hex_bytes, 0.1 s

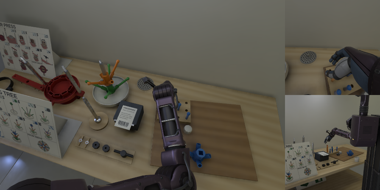R 46 593 425, -37 89 28, 71 8 70, 26, tips 13 20 104, 19 58 105, 5 59 105, -9 34 55, -18 33 50. Base. Camera 747, -4 83 56, 100 5 0

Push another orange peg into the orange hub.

7968047FE7CF7B27CDAE0800800800800800800800800800800800800800800800800800800
